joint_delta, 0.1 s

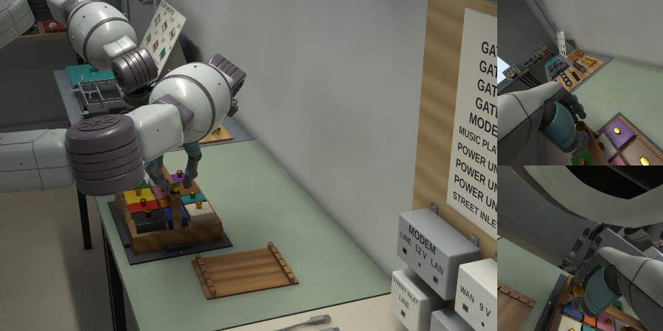R joints 131 34 -95 86 130 -109 -118, 679 -134 1024, 0 2 -100, -100 8 0, 28, tips 21 34 154, 34 82 155, 9 82 154. L joints 149 29 -115 110 93 -105 153, 677 125 1022, 1 -1 -100, -19 -98 1, 27, tips 21 -34 153, 34 -82 155, 9 -82 154. Torso joints 375. Base. Camera 364 -1605 1708, 29 87 -40, 95 -32 -2

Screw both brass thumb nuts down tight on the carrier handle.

R518485468500495483445499t500500500 L511479475477542500542499t500500500i500500500m500500500 T502 B500500500
